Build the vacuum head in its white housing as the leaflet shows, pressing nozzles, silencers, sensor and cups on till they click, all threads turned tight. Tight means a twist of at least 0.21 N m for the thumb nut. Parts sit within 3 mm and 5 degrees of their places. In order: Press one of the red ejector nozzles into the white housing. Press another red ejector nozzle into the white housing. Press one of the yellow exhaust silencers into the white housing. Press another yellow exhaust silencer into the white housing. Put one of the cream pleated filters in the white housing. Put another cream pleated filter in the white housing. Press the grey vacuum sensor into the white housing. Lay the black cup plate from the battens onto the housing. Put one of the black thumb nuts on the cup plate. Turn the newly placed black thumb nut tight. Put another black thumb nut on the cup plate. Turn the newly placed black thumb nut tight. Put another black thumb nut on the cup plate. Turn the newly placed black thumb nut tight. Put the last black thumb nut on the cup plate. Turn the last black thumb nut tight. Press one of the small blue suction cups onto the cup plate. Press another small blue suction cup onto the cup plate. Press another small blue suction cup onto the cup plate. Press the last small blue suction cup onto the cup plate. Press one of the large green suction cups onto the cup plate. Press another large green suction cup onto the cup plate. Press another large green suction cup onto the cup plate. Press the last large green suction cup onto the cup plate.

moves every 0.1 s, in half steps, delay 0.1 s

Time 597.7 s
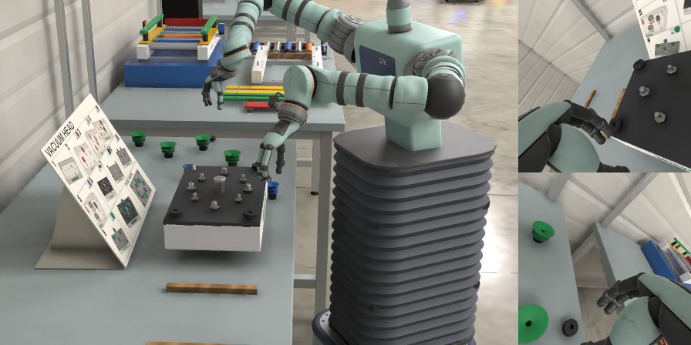C521 R463657783500600500444500583044t512511604i520568606m506568605e500580827 L509640615499600499554501584038t513486605i520435606m505435605e594598611

R491546531502534501500 L556466581501490498500
R494542528502532501500 L553468576502492497500
R495538524499528502500 L547472567502492497500
R497526518499520502500 L535480550
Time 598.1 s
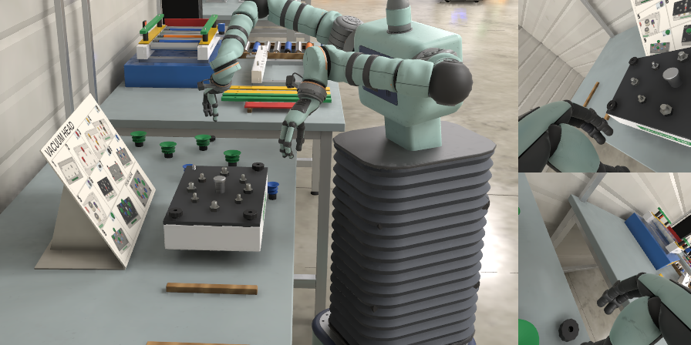C521 R461667789500600500466500594044t512511604i520568606m506568605e497587825 L520634631499600500548501588038t513486605i520435606m505435605e596591612

R499514512500512500500 L522486530500496497500
L510492513
L504496505501500498500
hold
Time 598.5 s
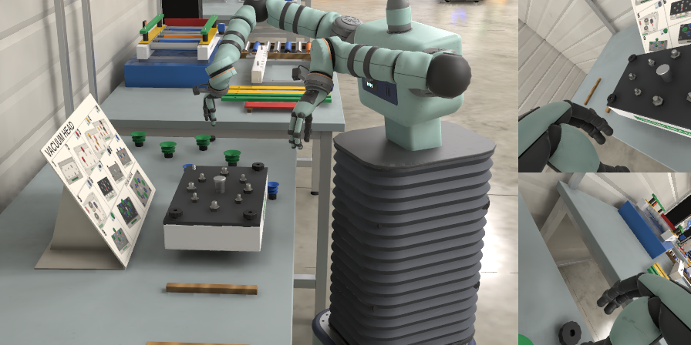C521 R460669791500600500471500596044t512511604i520568606m506568605e497588825 L523632635500600500547500588038t513486605i520435606m505435605e595589612

hold
R502508501
R502524501t500503500i500497500m499497500
R502544501t500509500i500492500m499492500
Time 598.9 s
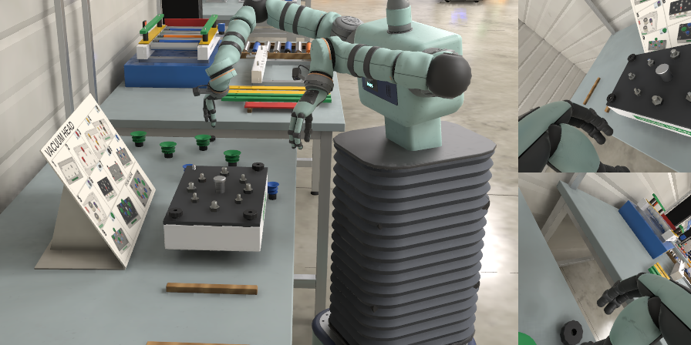C521 R460672791500600500471500596043t512511604i520567606m506567605e496590824 L523632635500600500547500588038t513486605i520435606m505435605e595589612

R499554502499500502500t500503500i500499500m500499500
R502546501t501507499i500498499m500498499
R502530501t500503500i500495500m500496500
R502512501t500504500m500495500
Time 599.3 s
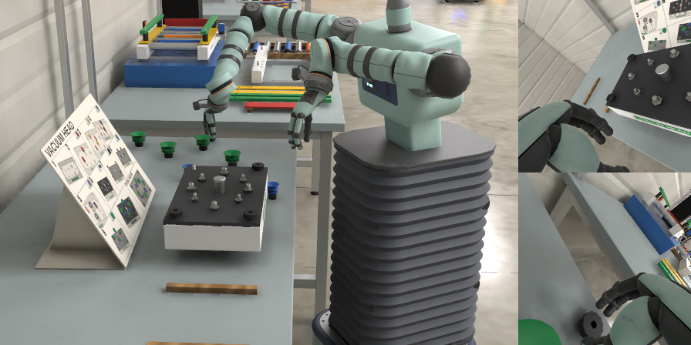C521 R460682791500600500471500596031t513519604i520562605m505563605e494596822 L523632635500600500547500588038t513486605i520435606m505435605e595589612

Rt500503500i500495500
R503498502t500501500i500499500m500499500
Rt500505499i500497499m500498499
hold
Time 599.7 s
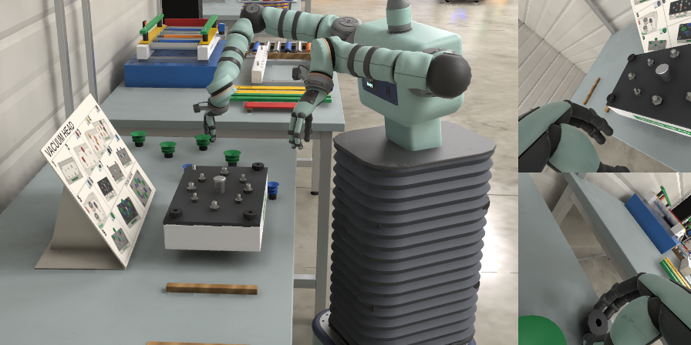C521 R460683791500600500471500596026t513520604i520558606m505559605e494596822 L523632635500600500547500588038t513486605i520435606m505435605e595589612

Rt500504500
Rt501504499i499497499
Rt501505499m500498500
Rt501506499i499496500
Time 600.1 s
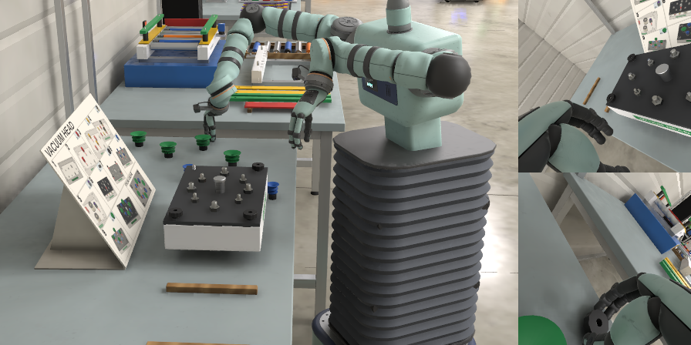C521 R460683791500600500471500596024t513521604i520558605m505558604e494596822 L523632635500600500547500588038t513486605i520435606m505435605e595589612

hold
R503496500i500495499m500497499
R508492493t501507499
R513486483500498500500i500495499m500496500
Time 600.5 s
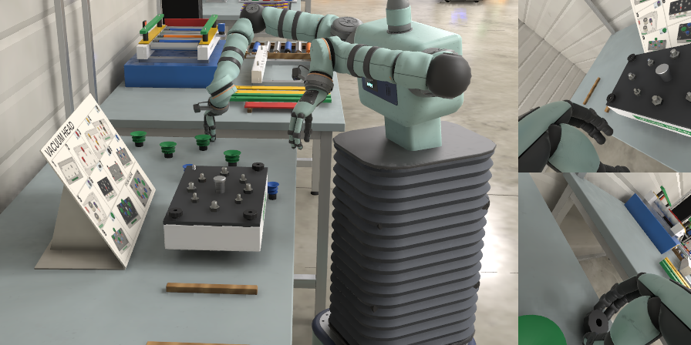C521 R461682790500600500471500596023t513521604i520557605m505558604e494596822 L523632635500600500547500588038t513486605i520435606m505435605e595589612

R523480470500490500500
R530474458500482500500
R535468451500474500500t500508498i499495499m500497499
R536466444500468500500t501509498
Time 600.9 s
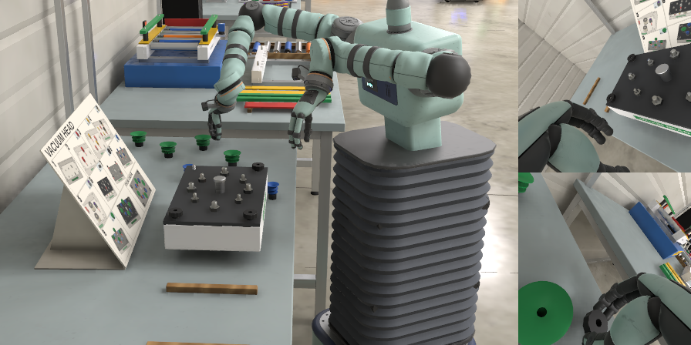C521 R466677782500600500459500591023t513521605i521557606m505557605e494592819 L523632635500600500547500588038t513486605i520435606m505435605e595589612

R534464440500466500500t501510497i499494498m500496498
R530464442500466500500t501511497
R528464441498464499500
R525464438498464499500t501507498i499496499m500497499
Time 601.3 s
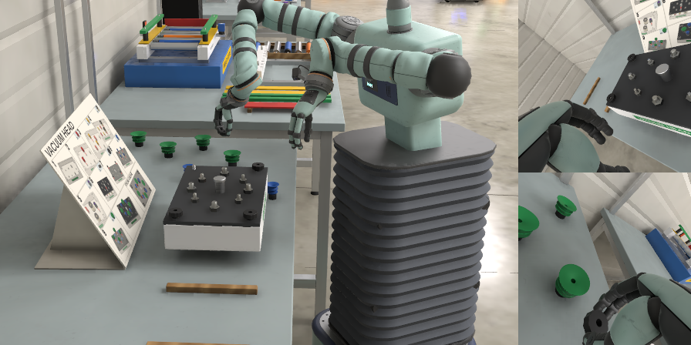C521 R473670768499600500436500577022t513522604i520557605m505557605e493587813 L523632635500600500547500588038t513486605i520435606m505435605e595589612

R522464436500466500500
R516464437500466500500
R513462437500464500500
R512462436500464500500
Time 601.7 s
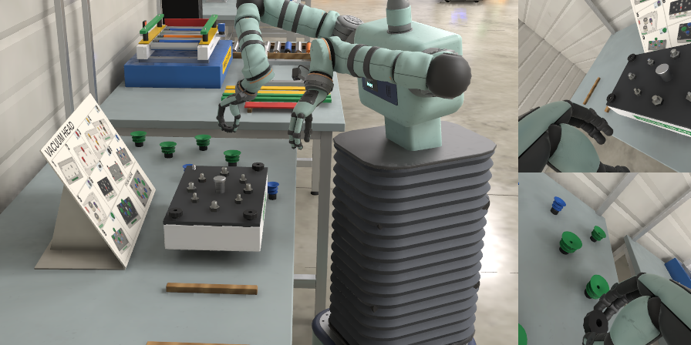C521 R477662754499600500418499557023t513521604i520557605m505557605e493582805 L523632635500600500547500588038t513486605i520435606m505435605e595589612

R507464435498466499500
R503464434498466499500
R499464436500464500500
R496464436500464500500
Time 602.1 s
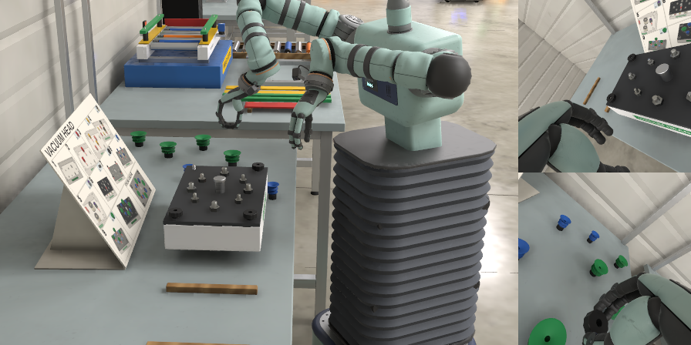C521 R477655739500600500405500533023t513521604i520557605m505557605e493578797 L523632635500600500547500588038t513486605i520435606m505435605e595589612

R493464437498466499500t500509498
R490466437497466500500t501510498i499495499m500496498
R488468443497468500500t501511498m500495498
R489472451499472502500
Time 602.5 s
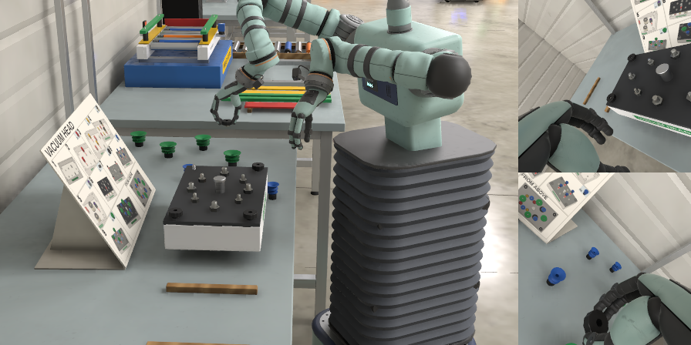C521 R475648725500600500400500507022t513522604i520557605m506557604e494575792 L523632635500600500547500588038t513486605i520435606m505435605e595589612

R493480467499480502500
R495486481497488500500i499494499
R498492493t500509498i500495499m499496499
Rt500507498i500496499m500497499
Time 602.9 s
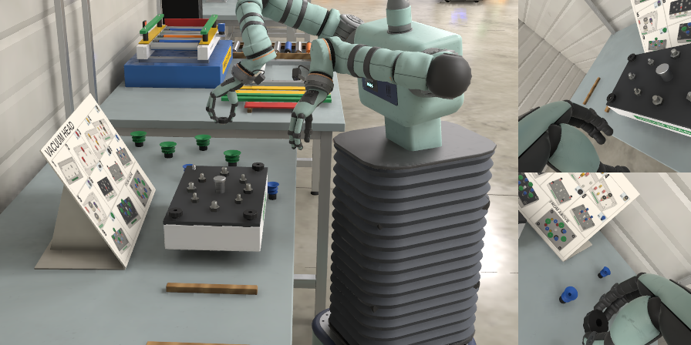C521 R474645719500600500400500497022t513522604i520557605m505557605e494575791 L523632635500600500547500588038t513486605i520435606m505435605e595589612

R500498503500500500500
Rm500497499
hold
hold
hold
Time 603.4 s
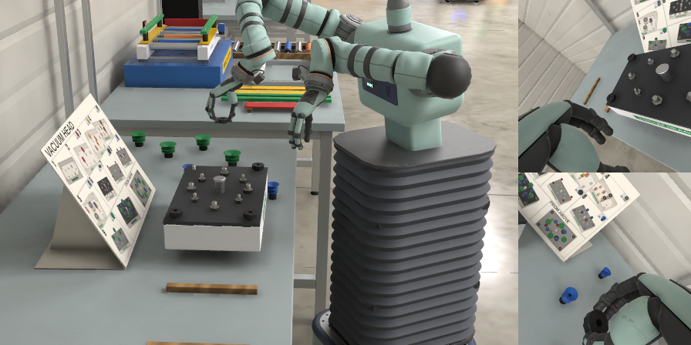C521 R474646719500600500400500497023t513521604i520557605m505557605e494575791 L523632635500600500547500588038t513486605i520435606m505435605e595589612

R502498504
R502498507
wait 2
R502496501
hold
B502502500
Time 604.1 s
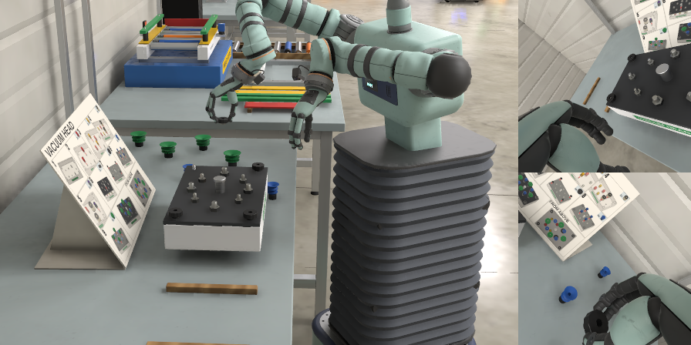C521 R474646720500600500400500497023t513521604i520557605m505557605e494575791 L523632635500600500547500588038t513486605i520435606m505435605e595589612

B507510500
B515521500
L500502490 B523531500
B530539501
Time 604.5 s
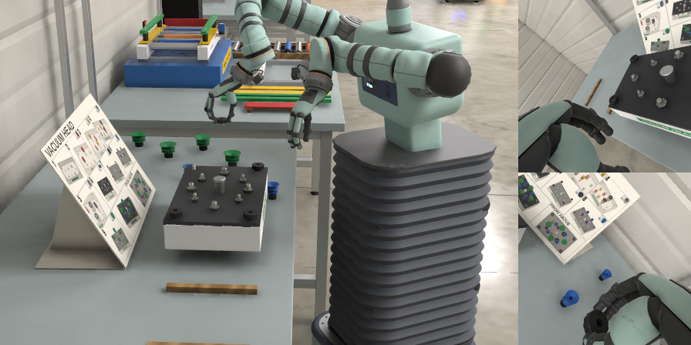C521 R472645714500600499400500497023t513521604i520557605m505557605e491575781 L521631629500600499547501588038t513486605i520435606m505435605e592589602

B534545501
B536548501
B536549501
B535546500
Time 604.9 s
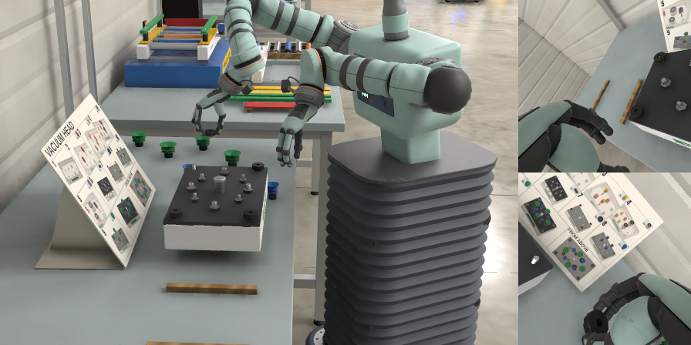C521 R465646687500600500400500497023t513521604i520557605m505557605e485575756 L514633602500600500547500588038t513486605i520435606m505435605e587589577

B531541500
B525534501
B518525501
B511514500
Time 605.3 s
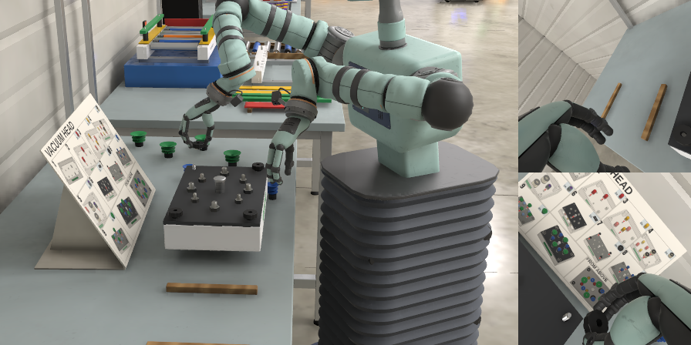C521 R460646666500600500400500497023t513521604i520557605m505557605e480575738 L510633581500600500547499588038t513486605i520435606m505435605e582589559

hold
hold
hold
hold
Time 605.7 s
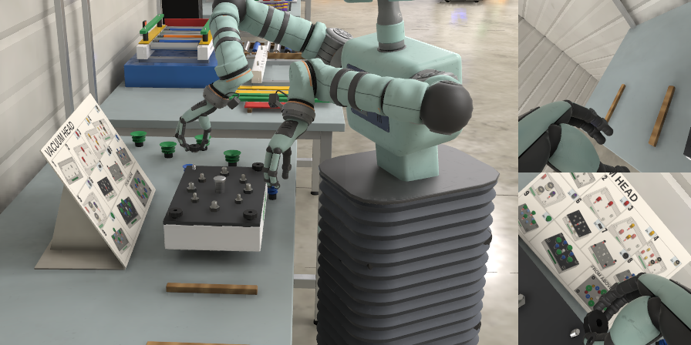C521 R460645665500600499400500497023t513521604i520557605m505557605e480575736 L509632581500600500547500588038t513486605i520435606m505435605e581589558

hold
hold
hold
hold
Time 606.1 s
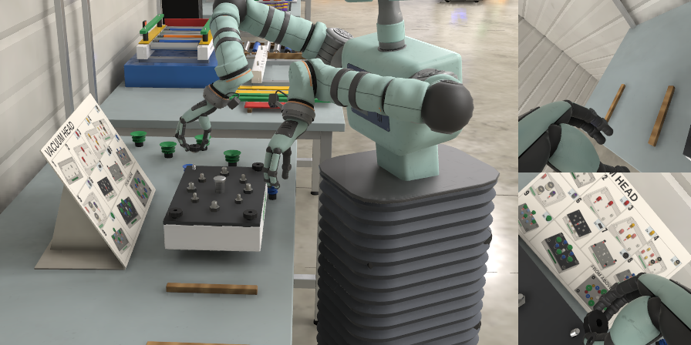C521 R460646664500600500400500497023t513521604i520557605m505557605e480575736 L509633579500600500547500588038t513486605i520435606m505435605e582589558

R501502506t502507499m500496499
R500510503
R499522502
R498530503
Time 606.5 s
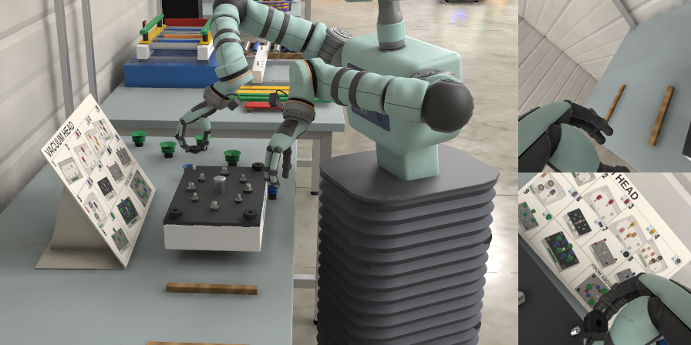C521 R460648665500600500400500497023t514521604i520557605m505557605e479577735 L509632580500600500547500588038t513486605i520435606m505435605e582589558

R499526504
R499516504
R502510504t500508499m500497499
R503506502
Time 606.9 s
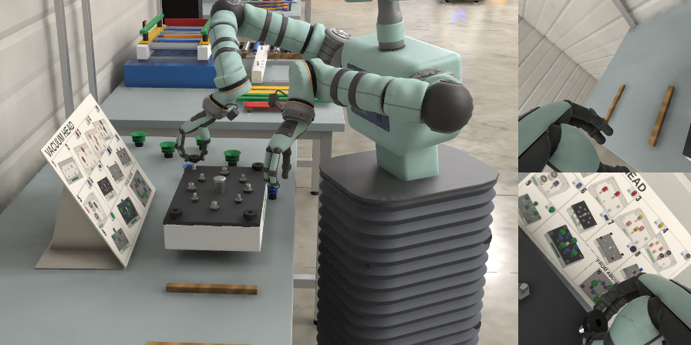C521 R459653665500600500400500497023t514521604i520557605m505557605e478579735 L509632580500600500547500588038t513486605i520435606m505435605e582589558

R502506501
R502506501
hold
hold
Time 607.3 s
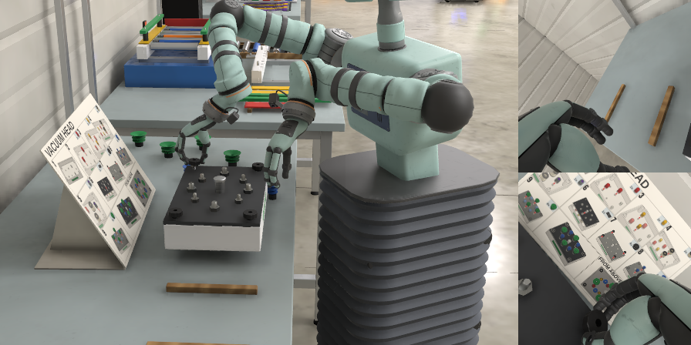C521 R459655665500600500400500497023t514522605i521557605m505557605e478580734 L509632580500600500547500588038t513486605i520435606m505435605e582589558

hold
R502496504t499507498
hold
R500498503
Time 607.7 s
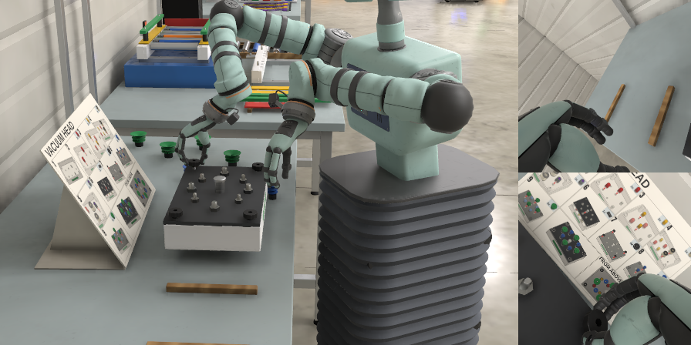C521 R459655665500600500400500497023t514522605i521557605m506557605e478580734 L509632580500600500547500588038t513486605i520435606m505435605e582589558

R500500500t499508497m500496498
R500502500500524500500t499507498
R500500503500568500500
R502498501500598500500
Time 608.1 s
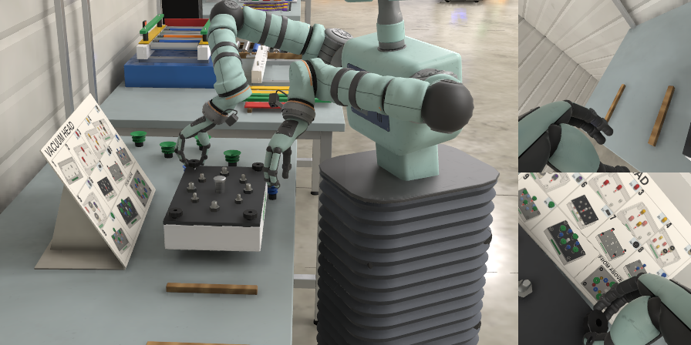C521 R459656664500600500401500511023t512521604i521557605m506557604e478581728 L509632580500600500547500588038t513486605i520435606m505435605e582589558

R502498501502606501500t501509498
R500496503502608501500t502510498
R502496504502608501500t502511498m499495499
R502498504500606503500i499496500e510538447
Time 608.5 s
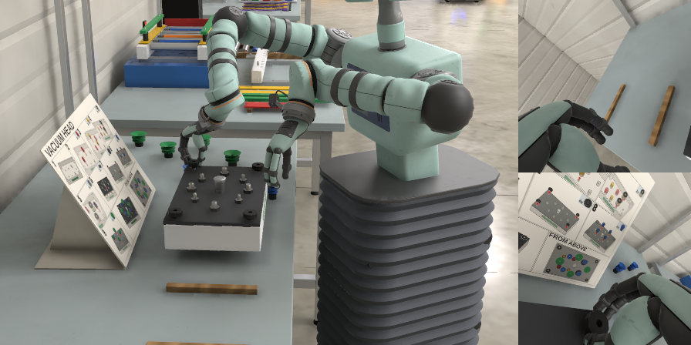C521 R459656664500600500440500580023t512521604i521556605m506557604e482584712 L509632580500600500547500588038t513486605i520435606m505435605e581589558

R502498504499606502500i499496499
R502498504500582500500t501506499i499498500m500497499
R502498504500538500500t500500499i500500499m501500500
Rt500499500i500501500m501501500
